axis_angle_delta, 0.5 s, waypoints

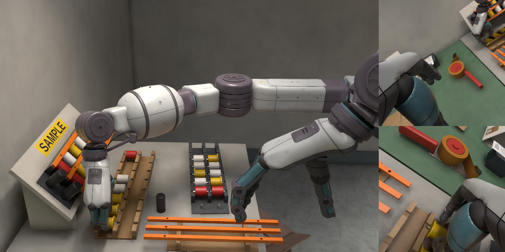R 914 85 57, 1 -25 -97, -3 97 -25, 20, tips 21 30 153, 23 86 155, 9 54 92. L 520 398 335, 0 0 -100, -100 0 0, 119, tips 22 14 152, 30 -130 154, 6 -130 154. Base. Camera 654 929 726, 4 -91 -42, -100 -4 0

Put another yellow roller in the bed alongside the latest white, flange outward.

right position: 0.0 -0.4 -2.0; rotation: 0.99 -0.09 -0.07 0.5; gripper: 0.0; thumb: 0.1 0.6 0.0; index: 0.1 -0.7 0.0; middle: 0.0 0.0 0.0
left position: 0.1 -0.1 0.0; rotation: 0.32 -0.95 0.04 0.1
base: 0.0 0.0 0.0
